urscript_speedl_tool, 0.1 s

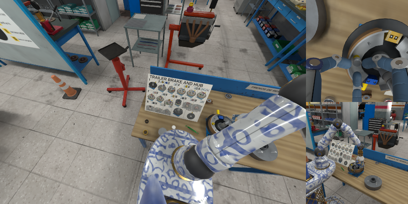R 543 668 215, 0 100 0, -87 0 48, 24, tips 0 -20 132, 17 10 132, -17 10 132. Base. Head 14 59. Camera 1598, 0 85 52, 100 0 0

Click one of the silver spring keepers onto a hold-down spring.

speedl(in_tool([0.000, 0.000, 0.000, 0.00, 0.00, 0.00]), a=5)
rq_move(219)
set_thumb([0.000, 0.025, 0.004])
set_index([-0.028, -0.010, 0.009])
set_middle([0.024, -0.010, 0.000])
set_base([0.000, 0.000, 0.00])
set_head([0.00, 0.00])
